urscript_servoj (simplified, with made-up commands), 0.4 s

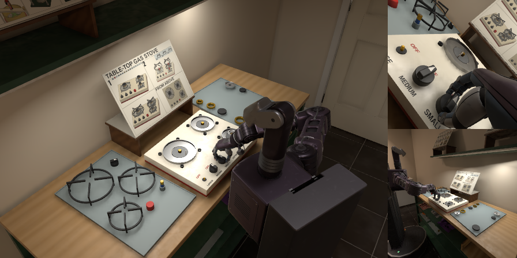R joints 74 64 -93 129 48 -51 42, 429 -140 867, 1 0 -100, 82 57 1, 29, tips 14 18 104, 20 60 105, 5 59 105, -8 36 47, -18 35 43. Torso joints 630. Base. Camera -372 504 1873, 65 -41 -64, -53 -85 0
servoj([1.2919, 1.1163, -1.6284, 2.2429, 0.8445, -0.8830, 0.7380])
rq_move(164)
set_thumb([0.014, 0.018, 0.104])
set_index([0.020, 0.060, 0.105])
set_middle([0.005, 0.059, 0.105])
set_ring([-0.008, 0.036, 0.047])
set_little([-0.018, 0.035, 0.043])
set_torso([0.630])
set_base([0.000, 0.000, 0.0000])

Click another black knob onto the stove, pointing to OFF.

servoj([1.2978, 1.1141, -1.6261, 2.2460, 0.8526, -0.8920, 0.7368])
rq_move(204)
set_thumb([0.014, 0.017, 0.105])
set_middle([0.005, 0.060, 0.105])
set_base([0.000, 0.000, -0.0003])
